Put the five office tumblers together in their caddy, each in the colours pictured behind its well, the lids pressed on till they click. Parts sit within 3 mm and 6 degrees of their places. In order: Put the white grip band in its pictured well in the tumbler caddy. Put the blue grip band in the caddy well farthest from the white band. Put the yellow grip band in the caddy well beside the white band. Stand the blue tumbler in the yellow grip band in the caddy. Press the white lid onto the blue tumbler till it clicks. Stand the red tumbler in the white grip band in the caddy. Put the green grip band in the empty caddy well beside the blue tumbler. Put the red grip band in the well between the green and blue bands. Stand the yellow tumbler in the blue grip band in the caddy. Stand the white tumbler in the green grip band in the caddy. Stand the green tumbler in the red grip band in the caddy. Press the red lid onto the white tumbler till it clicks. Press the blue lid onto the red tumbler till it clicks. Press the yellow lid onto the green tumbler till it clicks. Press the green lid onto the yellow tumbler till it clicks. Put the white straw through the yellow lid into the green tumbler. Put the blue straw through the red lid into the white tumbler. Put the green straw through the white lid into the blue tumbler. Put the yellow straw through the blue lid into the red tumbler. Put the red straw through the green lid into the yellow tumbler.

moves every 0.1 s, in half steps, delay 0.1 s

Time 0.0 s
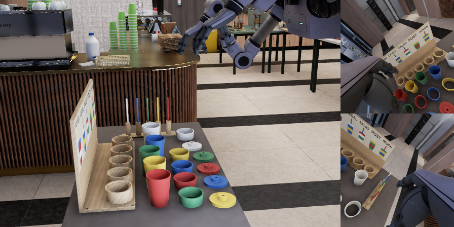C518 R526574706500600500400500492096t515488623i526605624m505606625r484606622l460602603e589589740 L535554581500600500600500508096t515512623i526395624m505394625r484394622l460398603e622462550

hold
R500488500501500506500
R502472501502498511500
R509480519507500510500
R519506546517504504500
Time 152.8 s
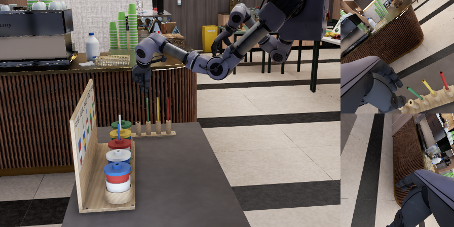C518 R571588772523595521414510550096t515488623i526605624m505606625r484606622l460602603e644587767 L471613691500600500526500403018t515469625i522437625m505437625r489460566l473462560e549580643

L504500518
L501500506
hold
hold
L500514500
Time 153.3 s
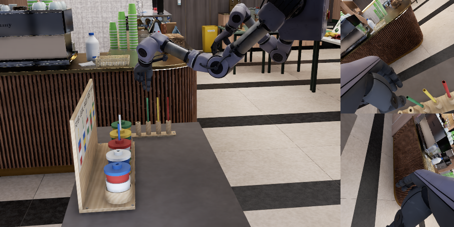C518 R571588772523595521414510550096t515488623i526605624m505606625r484606622l460602603e644587767 L472613694500600500525500403018t515469625i522437625m505437625r489460566l473462560e550579645

L498530499
L500546500
L500554500t500498500i500502500m500501500
L500550500t500495500i499505500m500505500
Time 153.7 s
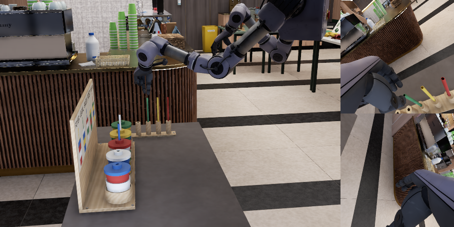C518 R571588772523595521414510550096t515488623i526605624m505606625r484606622l460602603e644587767 L472620694500600500525500403017t515469625i522437625m505437625r489460566l473462560e551580644

L500536500t500495500i499506500
L500518500t500495500i499506500m500505500
Lt500495500i499506500m500505500
Lt500495500i499506500m500505500
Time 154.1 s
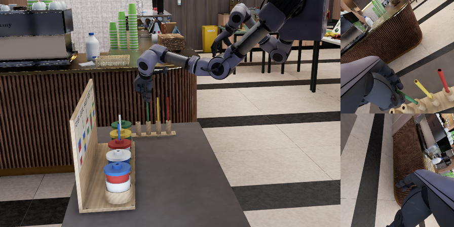C518 R571588772523595521414510550096t515488623i526605624m505606625r484606622l460602603e644587767 L472627694500600500525500403005t515464625i521444626m505442625r489460566l473462560e551581644

Lt500495500m500505500
L500498500t500498499i500503499m500501499
L500484500t500497499r500500499l500500499
L500464500l500500498
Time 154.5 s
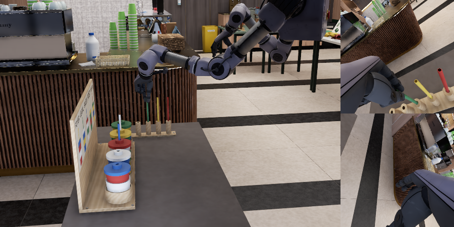C518 R571588772523595521414510550096t515488623i526605624m505606625r484606622l460602603e644587767 L472626694500600500525500403001t515462625i521447626m505445625r489460566l473462560e551581644

L500436500r500500498
L500416497
L500420480500498500500
L500430458500494500500
